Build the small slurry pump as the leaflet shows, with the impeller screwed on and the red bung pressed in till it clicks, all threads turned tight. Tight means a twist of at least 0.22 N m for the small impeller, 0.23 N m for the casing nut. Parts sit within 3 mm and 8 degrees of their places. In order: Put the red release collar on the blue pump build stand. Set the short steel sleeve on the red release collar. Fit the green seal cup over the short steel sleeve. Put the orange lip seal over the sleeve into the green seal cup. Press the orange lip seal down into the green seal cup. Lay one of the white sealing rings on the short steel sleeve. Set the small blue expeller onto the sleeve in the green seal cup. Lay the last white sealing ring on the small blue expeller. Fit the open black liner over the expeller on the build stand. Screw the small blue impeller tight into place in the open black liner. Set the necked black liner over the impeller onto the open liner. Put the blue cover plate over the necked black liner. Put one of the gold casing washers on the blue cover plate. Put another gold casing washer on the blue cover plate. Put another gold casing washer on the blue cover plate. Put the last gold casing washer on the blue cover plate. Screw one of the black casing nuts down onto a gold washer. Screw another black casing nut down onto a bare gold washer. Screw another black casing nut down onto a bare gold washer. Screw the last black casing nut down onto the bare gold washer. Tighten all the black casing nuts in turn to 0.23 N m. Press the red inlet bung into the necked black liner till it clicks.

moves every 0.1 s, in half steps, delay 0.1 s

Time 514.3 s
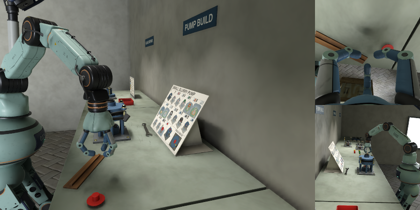C513 R453578390499600500490500401033t500476633i521512633m478512633e391481437

R506546413499510498500
R504546438498508501500
R503544463
R502532486499502498500
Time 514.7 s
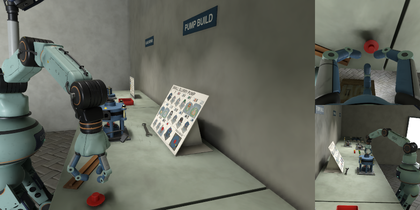C513 R454588374499600500483500401033t500476633i521512633m478512633e392499428

R501520497
R500510500
hold
hold
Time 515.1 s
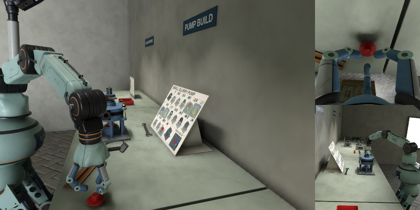C513 R454592373500600500482500402033t500476633i521512633m478512633e392500427

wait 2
R501510502
R503522501
R503534501498498501500
R502538499
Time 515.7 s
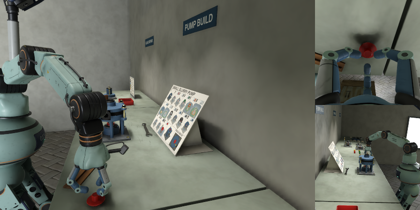C513 R455595373500600500483500402033t500476633i521512633m478512633e393503427

R500530500
R500518500
hold
hold
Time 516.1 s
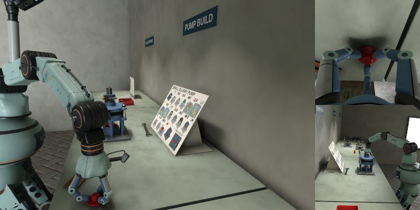C513 R455601373500600499483499401033t500476633i521512633m478512632e394505427

hold
R499500498t500505500i496497500m504498500
hold
Ri496497500m504498500
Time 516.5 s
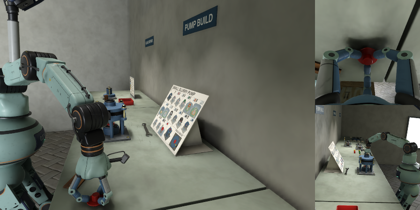C513 R455601373500600499483499401027t500479633i519510633m481511633e394505427

Rt500503500i495498500m504498500
Rt500503500i495498500m504498500
Rt500503500i495498500m504498500
Rt500504500i499500500m502499500
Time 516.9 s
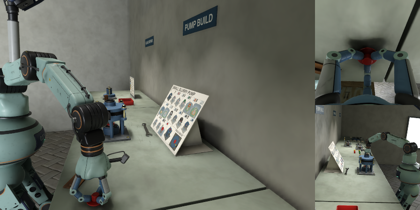C513 R455600373500600499483499401019t500482633i515508633m484509633e394505427

Rt500501499i497498498m503499498
Rt500503497i493496495m507496495
Rt500506495i489493492m511494492
Rt500507495i489494492
hold
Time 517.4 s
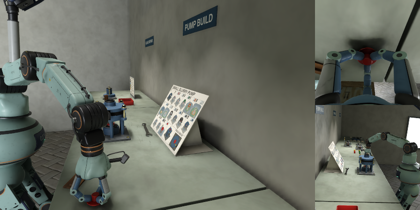C513 R455601373500600499483499401017t500483632i514507632m485508632e394505427

Ri490495493
hold
hold
R500494500
R500486500
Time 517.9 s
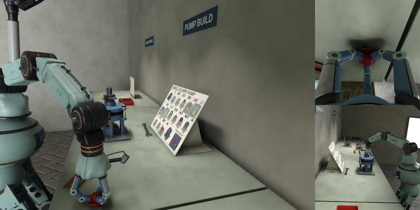C513 R455601373500600499483499401017t500483632i514507632m485508632e394505427

R499476503
R498466510
R496452529
R492442550500502500500
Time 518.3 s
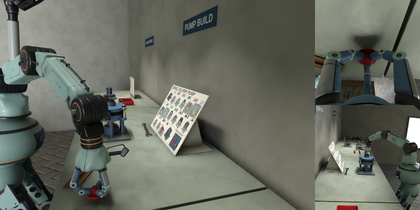C513 R454593376500600499483499401017t500483632i514507632m485508632e393497429

R489442571
R486446588
R484450598503502501500
R483456601
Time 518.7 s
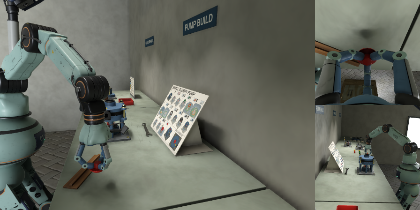C513 R452581394501600499482499402017t500483632i514507632m485508632e390476441

R484462602501502502500
R485464604501502502500
R484464602
R485466600501502502500
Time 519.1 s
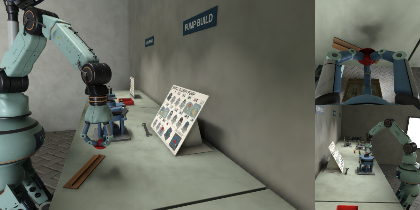C513 R448572416500600499481499402017t500483632i514507632m485508632e385462454

R486466602
R486466602503502501500
R484464602
R484464602500502500500
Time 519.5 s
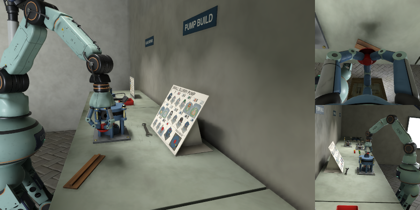C513 R445565439500600499480499402017t500483632i514507632m485508632e379452467

R484464602500502500500
R484464602503502501500
R485466600
R484466602501502502500
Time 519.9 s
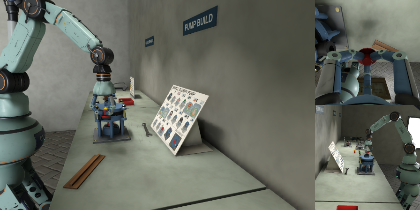C513 R442557461500600499478499402017t500483632i514507632m485508632e371445478

R484464602
R485464604503502501500
R484466602503502501500
R485466600
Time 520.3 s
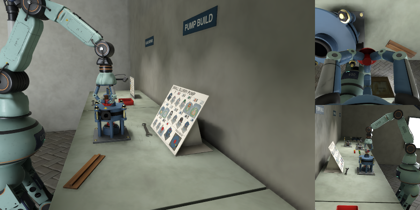C513 R439550481500600499477499403017t500483632i514507632m485508632e365441484

R484468598501502502500
R485472595
R488482578
R491494557502502499500
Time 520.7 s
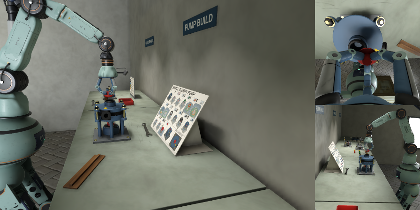C513 R435543504500600498476498403017t500483632i514507632m485508632e360439492

R496506530
R500514509
R500512500
hold
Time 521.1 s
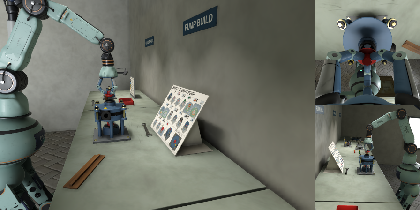C513 R435545508500600499475499403017t500483632i514507632m485508632e360439493

hold
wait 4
R500502500
R500506500
R500508500
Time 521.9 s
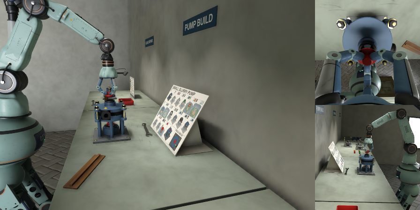C513 R435546508500600499475499403017t500483632i514507632m485508632e361439493

R500510500
R500512500
R500512500t500506497i489496494m509494494
R500512500
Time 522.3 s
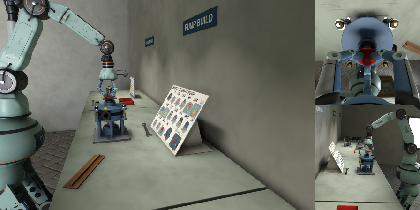C513 R435548508500600499475499403017t500483632i514507632m485508632e362440493

R500512500
R500510500
R500508500
R500506500
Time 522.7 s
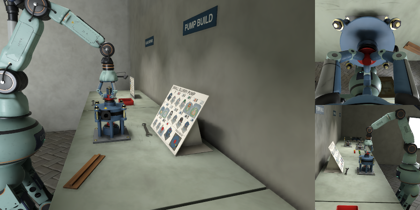C513 R435550508500600499475499403017t500483632i513508632m485508632e363440494

R500506500
R500506500
R500506500
R500506500
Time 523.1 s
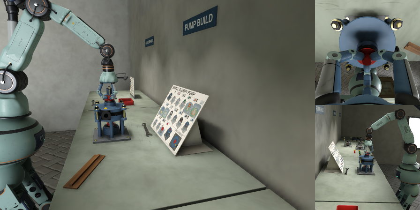C513 R435551508500600499475499403017t500483632i513508632m485508632e363441494

R500508500
hold
hold
R500508500501500502500
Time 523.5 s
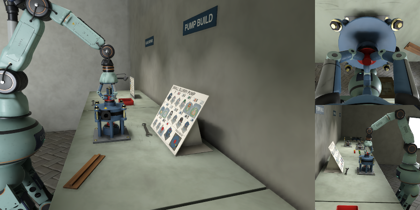C513 R435552508500600499475499403017t500483632i513508632m485508632e364441494

R500512500i491495493m511495493
R500514500
R500516500
R500518500
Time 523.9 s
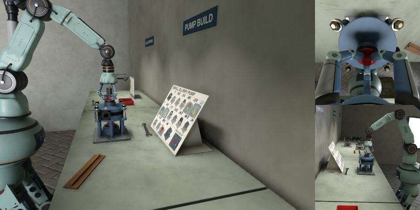C513 R435552508500600500475500403017t500483631i513508631m485508631e364441494

R500520500
R500522500
R500524500
hold
hold
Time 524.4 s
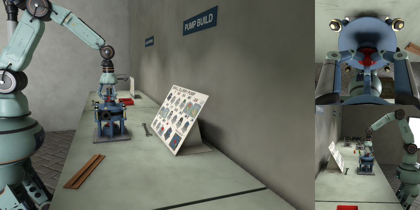C513 R435553508500600500475500403017t500483630i513508630m485508630e364441494

R500518500t500503499i495497498m506497498
R500512500t500500501i499500500m501500500
R500504500t500498500i502501500m498501500
R500498500t500495500i504502500m496502500
R500492500t500495500i504502500m496502500
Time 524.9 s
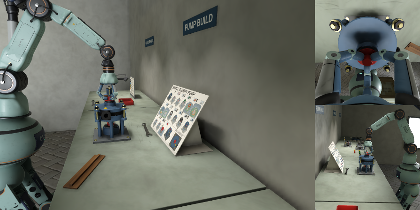C513 R435553508499600500475500403020t500482630i514509630m483509630e364441494

R500484500t500496500i503502500
R498476501t500497501i504502501m498502501
R497468499t500497502i504502502m498502502
R493452499
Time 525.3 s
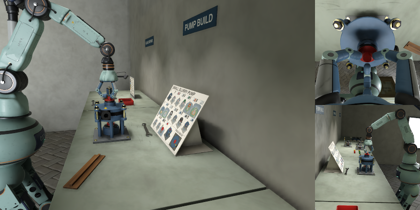C513 R435548508500600500475499403030t500477631i519512631m480511631e362440493

R482438495
R453434489
R426442484
R421456482
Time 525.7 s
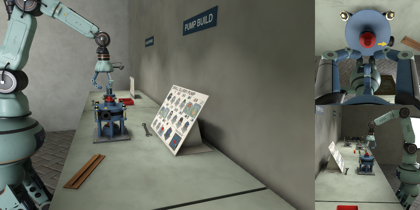C513 R426534506500600500475500403033t500475632i521512632m479512632e348434490

R429468485
R448480489
R468488493i501500500
R485496496
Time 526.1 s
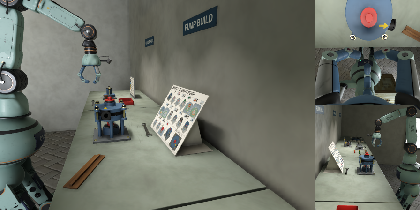C513 R414529504500600500475500403033t500475632i521512632m479512632e335431488

hold
hold
hold
hold
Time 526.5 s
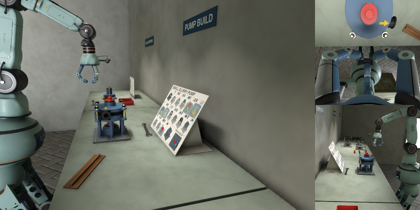C513 R413529503500600499475499403033t500475632i522512632m479512632e334431487

hold
hold
hold
hold
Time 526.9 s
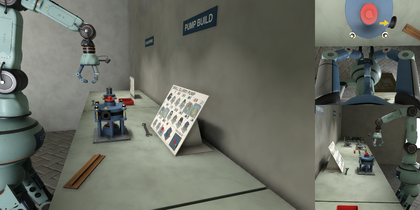C513 R413529503499600499475499403033t500475632i522512632m479512632e335431487

hold
hold
hold
hold
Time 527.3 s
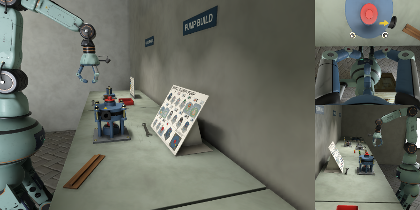C513 R413529503499600499475499403033t500475632i522512632m479512632e335431487

done
